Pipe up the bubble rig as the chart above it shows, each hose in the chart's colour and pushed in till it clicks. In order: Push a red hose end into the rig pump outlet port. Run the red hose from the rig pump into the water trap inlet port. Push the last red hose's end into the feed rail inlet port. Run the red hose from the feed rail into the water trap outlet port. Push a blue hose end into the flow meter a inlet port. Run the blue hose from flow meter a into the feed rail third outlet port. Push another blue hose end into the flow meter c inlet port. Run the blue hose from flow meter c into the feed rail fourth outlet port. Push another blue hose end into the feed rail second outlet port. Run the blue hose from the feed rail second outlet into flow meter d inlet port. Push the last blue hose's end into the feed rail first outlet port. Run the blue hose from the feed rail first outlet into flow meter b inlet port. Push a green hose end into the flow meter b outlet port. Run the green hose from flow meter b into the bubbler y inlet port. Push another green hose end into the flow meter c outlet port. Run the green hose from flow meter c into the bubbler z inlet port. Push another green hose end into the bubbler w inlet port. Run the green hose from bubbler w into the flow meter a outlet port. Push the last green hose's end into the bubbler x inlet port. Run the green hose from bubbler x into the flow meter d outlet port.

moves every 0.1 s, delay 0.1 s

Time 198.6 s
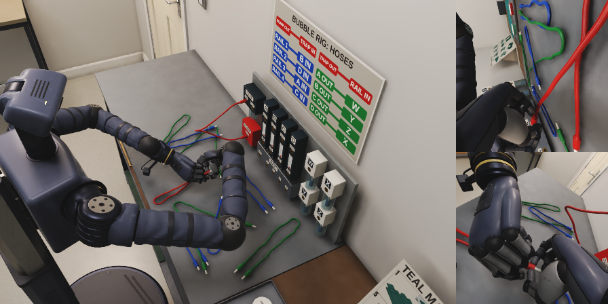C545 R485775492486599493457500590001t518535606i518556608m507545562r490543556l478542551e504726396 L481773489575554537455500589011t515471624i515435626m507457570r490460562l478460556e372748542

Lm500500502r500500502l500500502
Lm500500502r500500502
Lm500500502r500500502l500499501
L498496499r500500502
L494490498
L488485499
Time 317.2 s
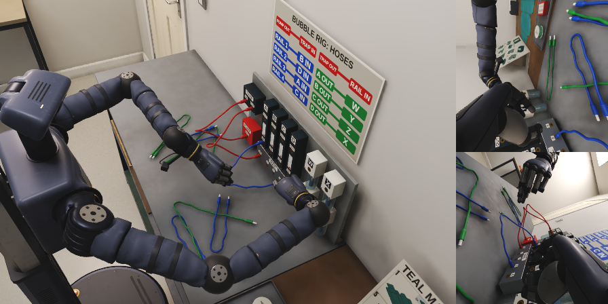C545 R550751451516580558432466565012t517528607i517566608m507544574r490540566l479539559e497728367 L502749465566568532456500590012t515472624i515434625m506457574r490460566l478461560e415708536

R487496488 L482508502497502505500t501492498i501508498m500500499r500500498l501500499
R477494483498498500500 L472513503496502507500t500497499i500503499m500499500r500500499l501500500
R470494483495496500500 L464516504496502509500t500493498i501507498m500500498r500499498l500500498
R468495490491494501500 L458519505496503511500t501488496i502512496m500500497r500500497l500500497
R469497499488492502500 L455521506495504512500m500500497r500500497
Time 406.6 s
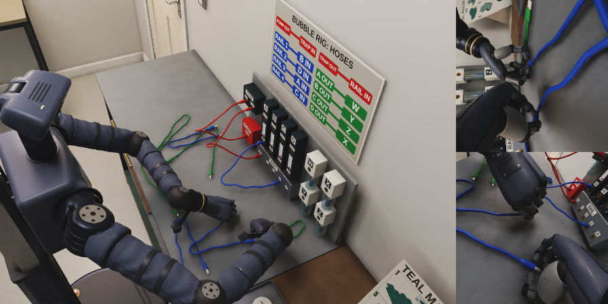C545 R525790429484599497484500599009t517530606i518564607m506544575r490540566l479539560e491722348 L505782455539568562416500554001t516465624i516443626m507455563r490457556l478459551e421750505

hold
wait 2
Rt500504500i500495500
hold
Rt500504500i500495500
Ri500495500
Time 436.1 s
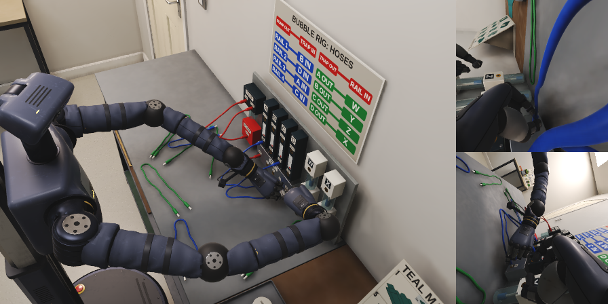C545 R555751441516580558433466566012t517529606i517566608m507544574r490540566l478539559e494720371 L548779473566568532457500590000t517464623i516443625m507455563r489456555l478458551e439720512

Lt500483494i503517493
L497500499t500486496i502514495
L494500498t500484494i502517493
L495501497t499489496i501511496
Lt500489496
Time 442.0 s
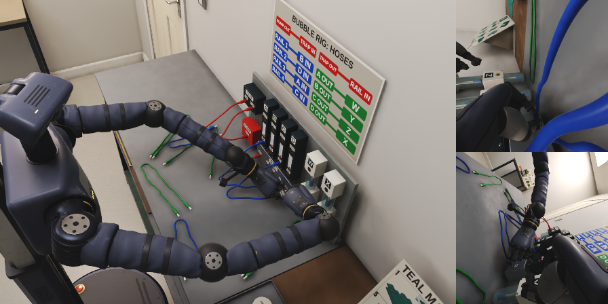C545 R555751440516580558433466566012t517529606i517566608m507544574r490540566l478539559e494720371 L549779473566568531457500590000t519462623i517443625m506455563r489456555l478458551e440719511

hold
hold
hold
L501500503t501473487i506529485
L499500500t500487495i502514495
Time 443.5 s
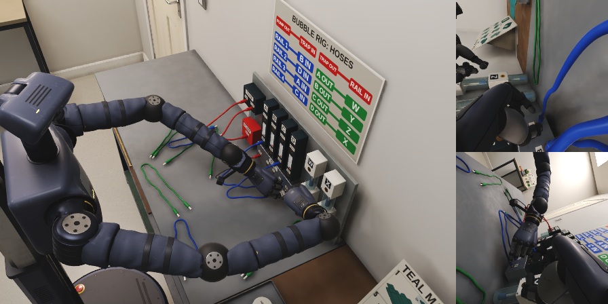C545 R555751441516580558433466566012t517529606i517566608m507544574r490540566l478539559e494720371 L546775473566568532457500590010t516471624i515435625m506456570r490460562l478460556e438717515

Lm500500502l501500502
Lm500500502r500500501
Lt500498500i500501500m500501502l501501502
L500505501t500499500
L501510501i500501500
L501511501i500501500
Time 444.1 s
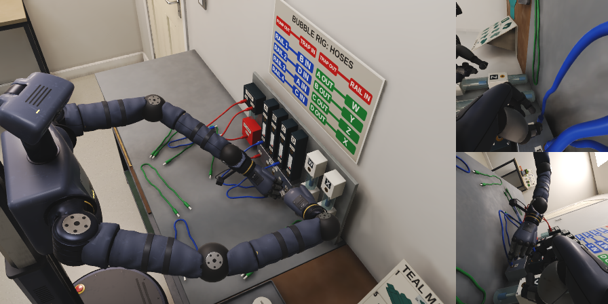C545 R555751440516580558433466566012t517529606i517566608m507544574r490540566l478539559e494720371 L546776473566568532456500590008t515470625i515436625m506457574r490460566l479461560e438716515

L501508501
hold
hold
hold
Lt500494500i501505500
hold
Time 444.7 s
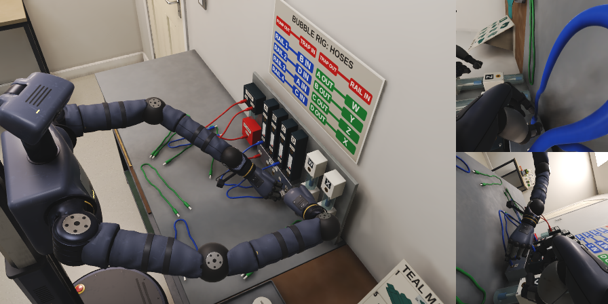C545 R555751440516580558433466566012t517529606i517566608m507544574r490540566l478539559e494720371 L546779473566568532457500590006t515468625i515438626m506457574r490460566l479461560e439719514

Lt499494500i500506500
Lt499494500i500505500
Lt500494500i500503500
Lt501496498i501504498l500500499
Lt501489496i502512496m500500498r500500498l500499498
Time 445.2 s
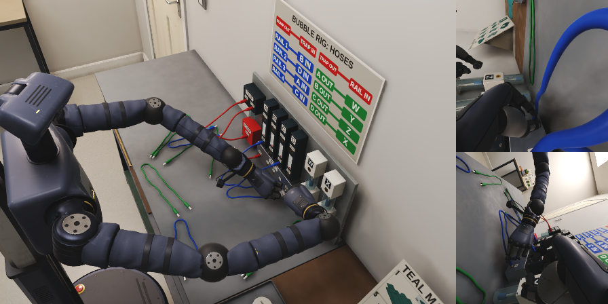C545 R555751440516580558433466566012t517529606i517566608m507544574r490540566l478539559e494720371 L546779473566568532457500590000t515463626i516442626m506457574r490460566l479461560e439719514

Lt501488496i502513496m500500497r500500497l501500497
Lt501487496i502513496m500500497l501499497
Lm500500497r500500497
Lm500500497r500500497l501499498
Lm500500497l500500498
Lm500500497r500499497l500500498
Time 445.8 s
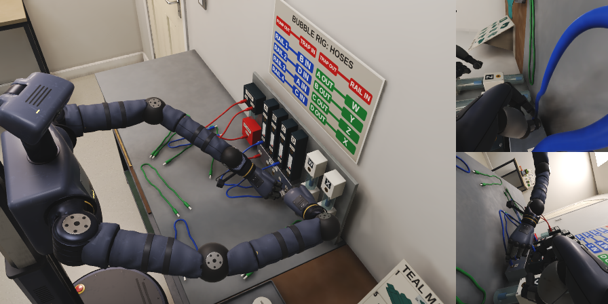C545 R555751440516580558433466566012t517529606i517566608m507544574r490540566l478539559e494720371 L546779473566568532457500590000t515463625i516444626m506456569r490460561l479460555e439719514

hold
Lm500500497r500499497l500499498
L501500501t502479492i504520492m500499498r500499498
L502500503t502478492i504521492m500499499r500499500l500499500
L503500504t502477491i504521491m500500501l501500501
L504500504t502475490i504522490r500500501
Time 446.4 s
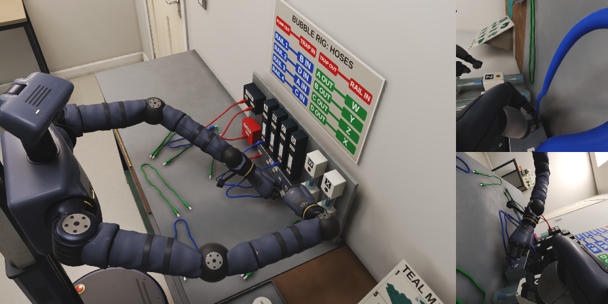C545 R555751440516580558433466566012t517529606i517566608m507544574r490540566l478539559e494720371 L546779473566568532457500590000t516463625i516445626m506456565r490458558l478459553e439718514

L504500505t502474489i504523489r500500501
L505500506t502473489i504524489m500500501
hold
Lt502471487i504526487
hold
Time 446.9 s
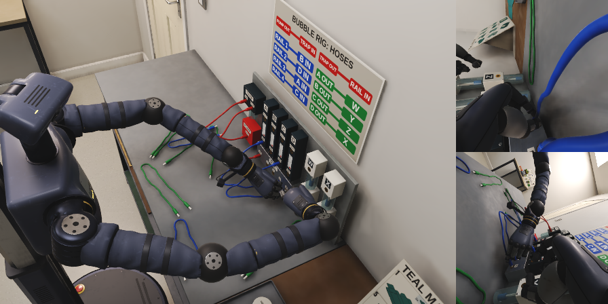C545 R555751440516580558433466566012t517529606i517566608m507544574r490540566l478539559e494720371 L547779473566568531457500590000t516462625i517445626m506456567r490458559l479459553e439718513

Lt502469486i505528486m500500499
hold
L506500506t503467484i506529484r500500499
L507499505t503466484i506530484
L508499506t503465483i506531483m500500499l500500499
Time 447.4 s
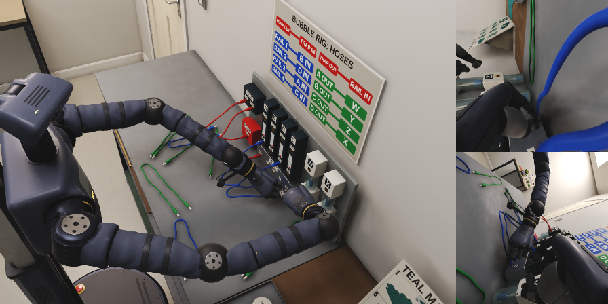C545 R555751440516580558433466566012t517529606i517566608m507544574r490540566l478539559e494720371 L547779473566569531457500590000t516462625i517446626m506456566r490458559l479459553e439718513

L509500508t503465482i506532482
L510500510t503464481i506533481
L510500512t503463481i506534480r500499499
L511500513t503462480i507535479m500500499
L511500514
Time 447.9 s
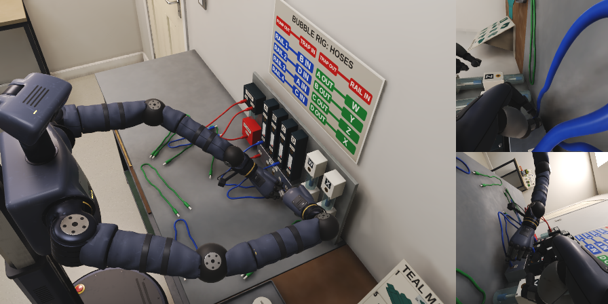C545 R554750440517580558433466566012t517529606i517566608m507544574r490540566l478539559e494720371 L548779473566569531457500590000t518462625i517445626m506456565r490458558l479459552e440718511

L511500514t502460478i507537477l500499499
hold
Lt503459477i508538476m500499499r499500499
L509501512t503458476i508539475
hold
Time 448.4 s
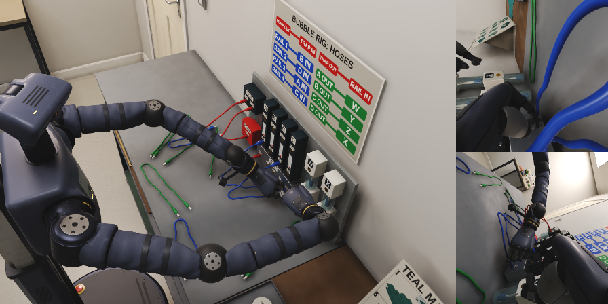C545 R554750440517580558433466566012t517529606i517566608m507544574r490540566l478539559e494720371 L548779474566569531458500591000t518462625i517445626m507455564r490457557l478458552e440719511

hold
hold
L504501507t502462479i507535478
L500501503t500480490i503519490m500500502r500502502l501502502
L499501501t497502498i499497498m500500506r500502507l501503504e499493503
L498500500t497510500i498490500m500501506r500501505l500501504
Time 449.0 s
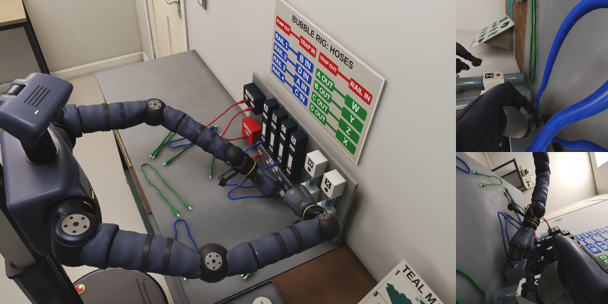C545 R555751440516580558433466566012t517529606i517566608m507544574r490540566l478539559e494720371 L548779474566568531457500590000t518462625i517445626m507455564r490458557l478459552e440718512

Lt498512500i498490500r500500503l500501503
L498498499i499491501m500500502r500500502
L495493497t500503500i500497500m500500502l501500502
R500500499 L491486495i500501500m500500502r500500502l501500502
L483478492m500500502r500500502
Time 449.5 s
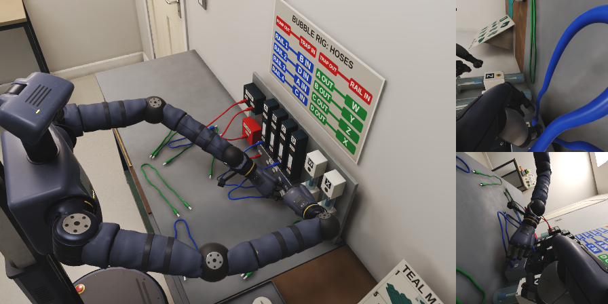C545 R555751441516580558433466566012t517529606i517566608m507544574r490540566l478539559e494720371 L547778473566568532457500590014t515473624i515433625m507455571r490460563l478461557e439716513

R499499501 L476472489t500499500i500501500r500500502l500500502
L470469486m499500502
R500500501 L465469484
L463470483m500501501
L463470483e491485515
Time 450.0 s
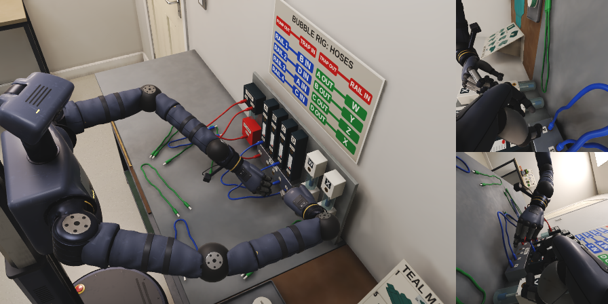C545 R555751441516580558433466566012t517529606i517566608m507544574r490540566l478539559e494720371 L534763467566568532457500590012t515472624i515434625m506456573r490460566l478461560e434712524

L462472482e493486511
L462475481e494487509
L465484483
L471491486
L479496490
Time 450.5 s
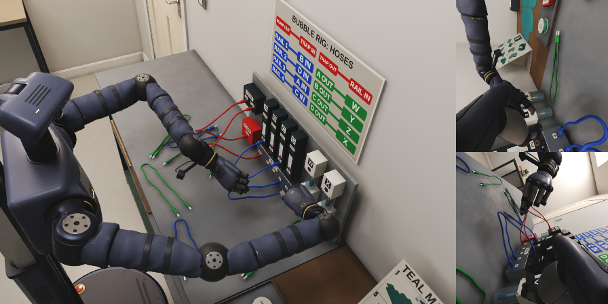C545 R555751441516580558433466566012t517529606i517566608m507544574r490540566l478539559e494720371 L512749456566568532457500590012t515472624i515434625m506457574r490460566l478461560e429706531

L486499493
L493501497
L497500499
hold
L500500500
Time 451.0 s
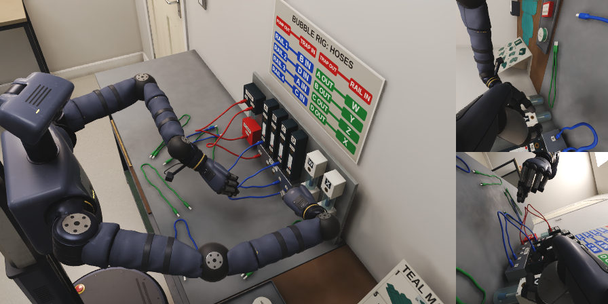C545 R555751441516580558433466566012t517529606i517566608m507544574r490540566l478539559e494720371 L507749454566568532457500590012t515472624i515434625m506457574r490460566l478461560e429706531

R498500499
R492500496
R484499492
R476499488e490508458
R472500486
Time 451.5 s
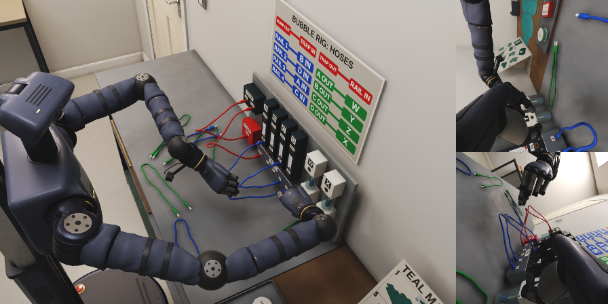C545 R552751439516580558433466566012t517529606i517566608m507544574r490540566l478539559e493723365 L507749454566568532457500590012t515472624i515434625m506457574r490460566l478461560e429706531

R476500489
R484499493
R492500497
hold
hold
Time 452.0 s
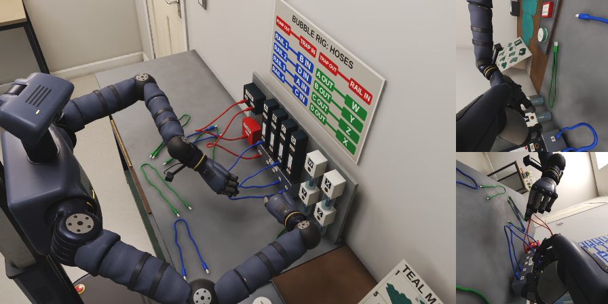C545 R542751434517580558433466566012t517529606i517566608m507544574r490540566l478539559e488725349 L507749454566568532457500590012t515472624i515434625m506457574r490460566l478461560e429706531

hold
R500499500 L500499500
R500495500e500495500 L500496500e500494500
R500489500e500488500 L500489500e500487500
R500482500e500481500 L499482500e500481500
R499476500e500478500 L499476500e500478500
